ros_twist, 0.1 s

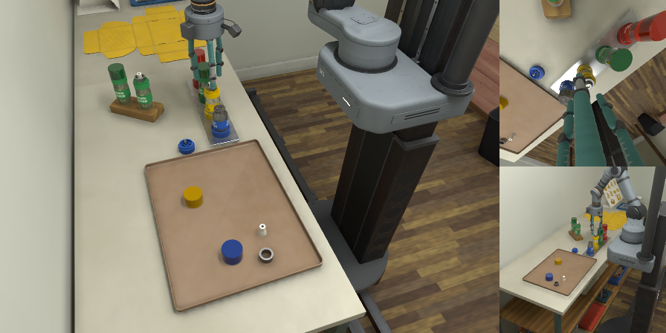R 406 -230 158, 0 0 -100, 1 -100 0, 61. Base. Camera 588 718 766, -21 -67 -71, -95 31 0

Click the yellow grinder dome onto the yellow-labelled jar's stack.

twist: {linear: {x: 0.087, y: 0.209, z: -0.002}, angular: {x: 0.00, y: 0.00, z: 0.00}}
gripper: {position: 0.061}
cmd_vel: {linear: {x: 0.000, y: 0.000}, angular: {z: 0.00}}
